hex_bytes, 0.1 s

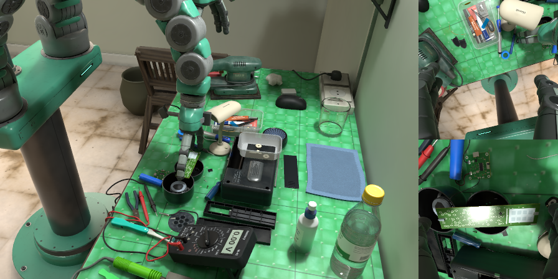R -50 612 710, -8 97 -23, 18 24 95, 126, tips 0 -87 138, 12 86 140, -12 86 140. L -5 374 915, 0 100 0, -56 0 -83, 126, tips 0 75 145, 12 -74 147, -12 -74 147. Camera 657, 0 61 79, 100 0 0

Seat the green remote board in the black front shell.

7FF802804800800800000800800800800800800800800800800800800800800800000800800800800800800800800800
